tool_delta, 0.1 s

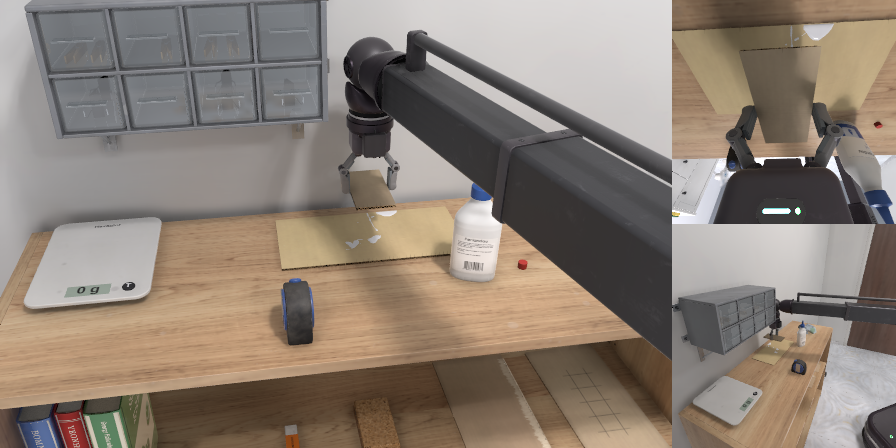R 47 465 881, 0 100 0, 99 0 16, 60. Camera 1354, 0 52 86, 100 1 0

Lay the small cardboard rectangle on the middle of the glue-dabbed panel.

R500500522500500500498
